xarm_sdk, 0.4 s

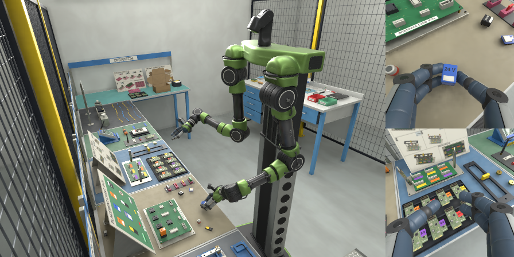R 439 -429 1073, 80 -18 -57, -23 -97 0, 30, tips 0 -24 145, 12 23 146, -12 23 146. L 389 98 898, 62 -33 -71, -49 -87 -2, 14, tips 0 15 144, 12 -16 147, -12 -16 146. Base. Camera 701 1094 1866, -23 -87 -43, -96 28 -5
right.set_servo_cartesian([438.9, -428.6, 1073.2, -179.9, -55.0, -13.2])
right.set_gripper_position(199)
right.move_thumb(0.0, -24.0, 145.5)
right.move_index(11.5, 22.7, 146.3)
right.move_middle(-11.5, 22.7, 146.3)
left.set_servo_cartesian([389.5, 98.1, 898.2, -178.3, -45.0, -30.5])
left.set_gripper_position(97)
left.move_thumb(0.0, 15.3, 144.2)
left.move_index(11.5, -16.0, 146.5)
left.move_middle(-11.5, -16.3, 146.4)
base.move(0.0, 0.0, 0.0)

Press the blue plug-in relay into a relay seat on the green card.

right.set_servo_cartesian([438.7, -428.6, 1073.2, -179.7, -55.0, -13.3])
right.set_gripper_position(202)
right.move_thumb(0.0, -23.8, 145.8)
right.move_index(11.5, 22.8, 147.0)
right.move_middle(-11.5, 22.8, 147.0)
left.set_servo_cartesian([492.5, 122.2, 933.9, -171.8, -46.0, -18.7])
left.set_gripper_position(0)
left.move_thumb(0.0, -11.7, 129.2)
left.move_index(11.5, 8.8, 135.0)
left.move_middle(-11.5, 7.3, 135.8)
